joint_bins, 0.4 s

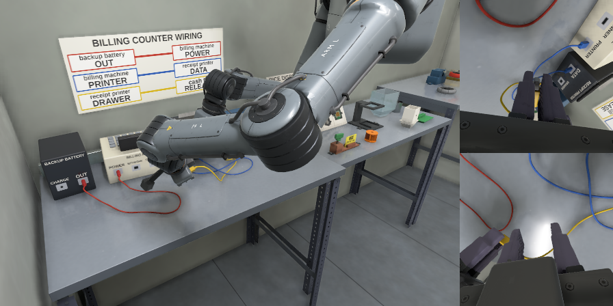R joints 15 -3 -39 97 -29 -97 100, 451 46 153, 31 1 -95, -51 -85 -17, 40. L joints 43 44 -65 82 -51 11 -32, 489 131 102, 6 -72 -69, 56 -55 62, 12. Torso joints 587. Base. Camera 250 851 560, 12 -88 -46, -99 -13 -1

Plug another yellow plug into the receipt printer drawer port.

116 128 130 146 122 127 117 108 136 116 118 102 125 176 78 0 128 128 128 128
